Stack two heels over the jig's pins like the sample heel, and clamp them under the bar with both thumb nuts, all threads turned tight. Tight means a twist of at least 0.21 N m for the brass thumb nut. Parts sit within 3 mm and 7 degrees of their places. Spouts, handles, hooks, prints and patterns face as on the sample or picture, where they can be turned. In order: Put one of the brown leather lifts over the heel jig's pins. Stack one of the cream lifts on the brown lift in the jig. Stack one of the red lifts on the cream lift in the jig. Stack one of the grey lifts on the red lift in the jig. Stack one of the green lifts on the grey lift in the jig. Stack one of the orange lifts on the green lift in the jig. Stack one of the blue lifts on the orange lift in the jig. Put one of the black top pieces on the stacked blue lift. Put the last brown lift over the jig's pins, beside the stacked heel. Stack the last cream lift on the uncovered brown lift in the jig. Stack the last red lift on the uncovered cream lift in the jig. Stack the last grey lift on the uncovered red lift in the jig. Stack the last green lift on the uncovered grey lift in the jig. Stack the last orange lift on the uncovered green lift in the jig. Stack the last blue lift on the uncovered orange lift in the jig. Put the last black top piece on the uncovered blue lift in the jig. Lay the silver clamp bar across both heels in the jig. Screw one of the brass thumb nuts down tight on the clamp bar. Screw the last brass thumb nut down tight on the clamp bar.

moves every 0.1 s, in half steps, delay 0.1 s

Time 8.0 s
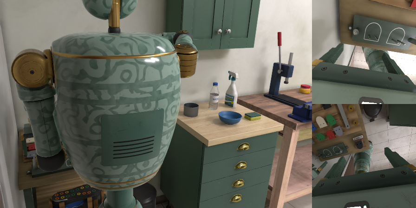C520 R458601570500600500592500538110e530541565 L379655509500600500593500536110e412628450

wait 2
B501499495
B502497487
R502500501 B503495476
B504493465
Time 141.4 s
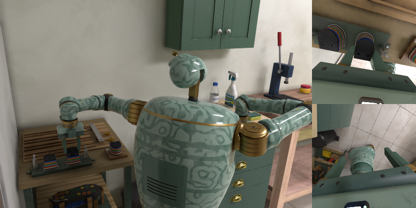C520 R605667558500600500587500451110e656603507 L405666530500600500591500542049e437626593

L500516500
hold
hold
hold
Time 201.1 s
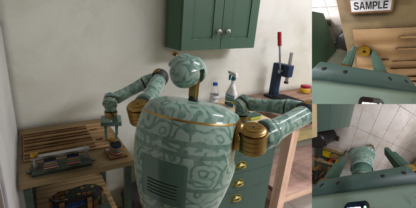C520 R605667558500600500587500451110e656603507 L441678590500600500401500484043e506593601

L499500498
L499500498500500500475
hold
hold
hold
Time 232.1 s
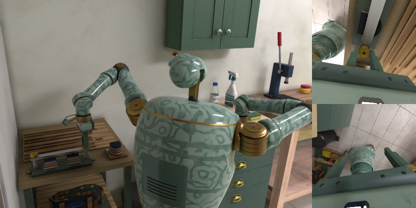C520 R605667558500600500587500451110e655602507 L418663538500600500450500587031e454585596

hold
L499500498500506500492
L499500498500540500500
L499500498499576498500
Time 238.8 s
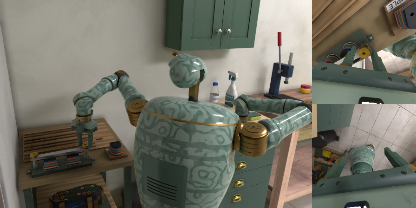C520 R605667558500600500587500451110e656602507 L418662538499600500593501464044e454596600

L466436482
L442436471
L427440465
L426448464
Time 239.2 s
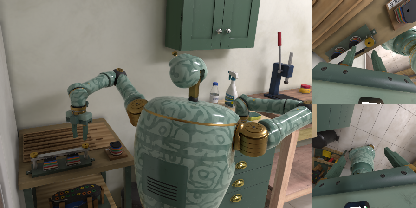C520 R605667558500600500587500451110e656603507 L412650535499600500593501464044e449593597

L436456469
L451468474
L474482485
L490494495
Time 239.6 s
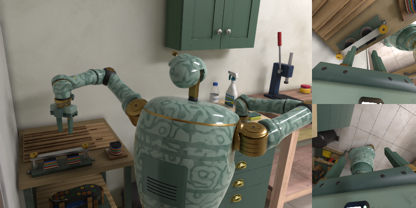C520 R605667558500600500587500451110e656603507 L399640529500600500593500464044e438590589

hold
hold
hold
hold
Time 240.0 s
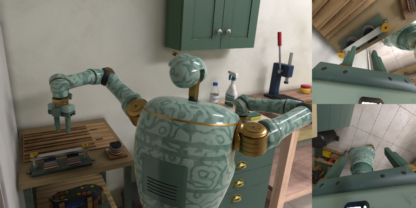C520 R605667558500600500587500451110e656603507 L397640528499600500593501464044e437590588

hold
hold
hold
hold
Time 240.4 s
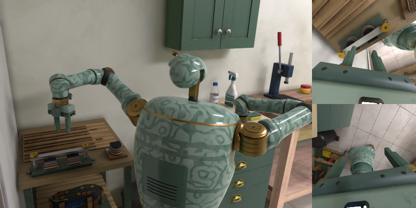C520 R605667558500600500587500451110e656602507 L397640528499600500593501464044e437590588

hold
hold
hold
hold
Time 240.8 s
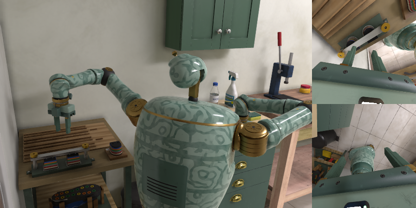C520 R605667558500600500587500451110e656602507 L397640528499600500593501464044e437590588

done
